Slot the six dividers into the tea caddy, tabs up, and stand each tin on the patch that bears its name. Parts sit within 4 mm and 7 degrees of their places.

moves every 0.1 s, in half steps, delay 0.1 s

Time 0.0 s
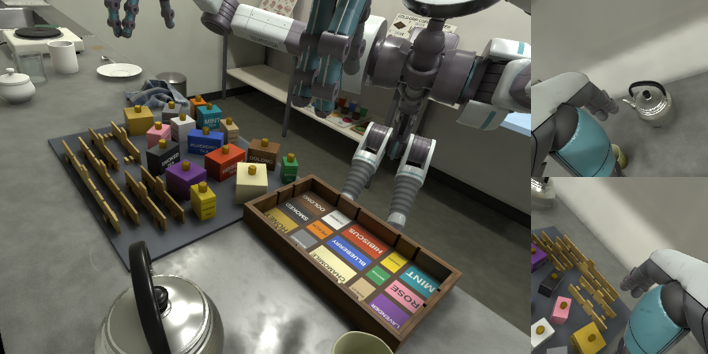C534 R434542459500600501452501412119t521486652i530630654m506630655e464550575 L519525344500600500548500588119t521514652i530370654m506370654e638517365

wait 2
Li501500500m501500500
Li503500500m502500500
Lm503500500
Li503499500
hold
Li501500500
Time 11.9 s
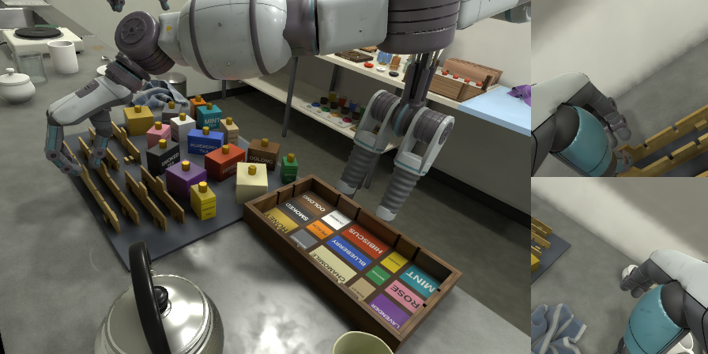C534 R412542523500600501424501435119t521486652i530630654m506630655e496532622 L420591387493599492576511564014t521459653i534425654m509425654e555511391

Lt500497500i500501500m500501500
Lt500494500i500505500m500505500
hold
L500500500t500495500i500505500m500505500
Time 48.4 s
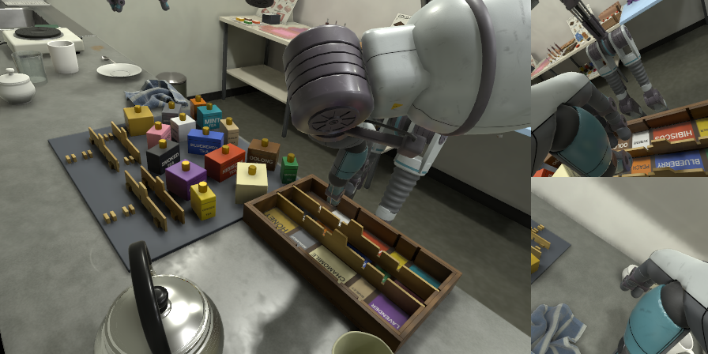C534 R412542523500600501424501435119t521486652i530630654m506630655e496531622 L534577363503599510455510411014t521459653i534425655m509425655e622500348

L456502510499460502500
L459502509500460500500
L457500508500460500500
L458500507500460503500e507500498
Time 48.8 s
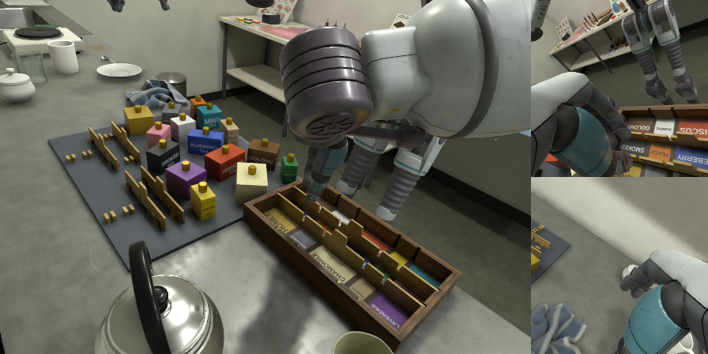C534 R412542523500600501424501435119t521486652i530630654m506630655e496531622 L525577364500600510482510402014t521459653i534425655m509425655e621501349

L459500509500460503500e510496497
L460500508499460502500
L460500508499460502500
L460502508499460502500
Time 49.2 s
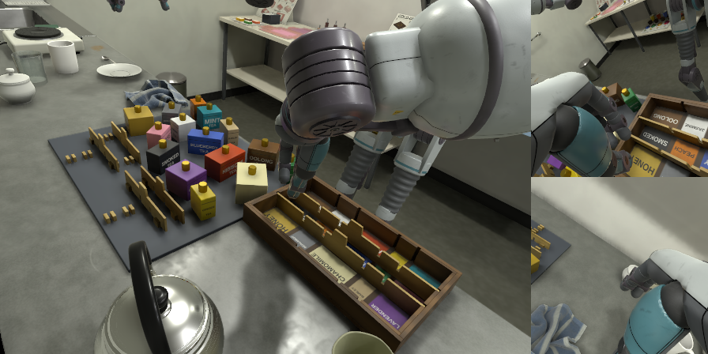C534 R412542523500600501424501435119t521486652i530630654m506630655e496531622 L516577366498600509511509401014t521459653i534425655m509425655e622501349

L460502508500462503500
L459500509500462503500e510494497
L461502509499460502500e510488497
L461500509499460502500e510490497
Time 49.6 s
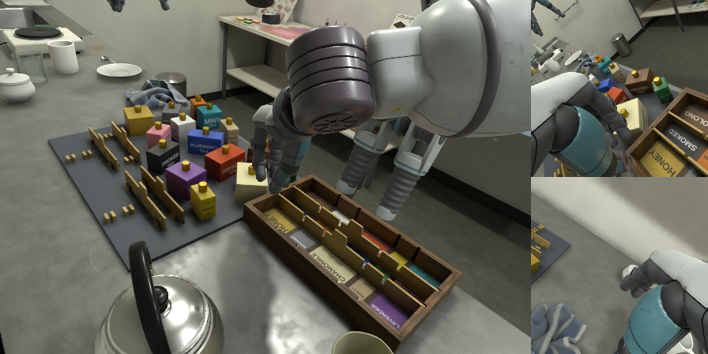C534 R412542523500600501424501435119t521486652i530630654m506630655e496532622 L507577367495600508539509408014t521459653i534425655m509425655e623501348

L461500509499460502500e507490498
L462502507499460502500e504488498
L460502508499460502500e501484498
L460500508499460502500e497480500
